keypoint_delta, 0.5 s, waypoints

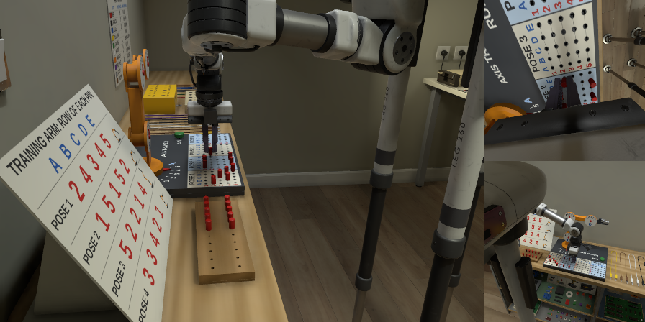R -79 376 1027, 0 100 1, 99 0 11, 10. Camera 430, 0 37 93, 100 -1 0

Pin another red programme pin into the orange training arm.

R500511501486501497514501499
